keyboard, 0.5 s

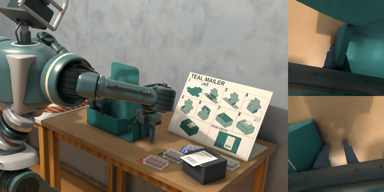R 41 667 1482, -1 100 0, 73 1 -68, 36. L -192 664 1716, 17 97 19, 74 0 -67, 9. Base. Camera 684, 1 31 95, 100 -4 0

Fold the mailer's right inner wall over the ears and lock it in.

R> a12 r38 w11 i7 j7 L> x1
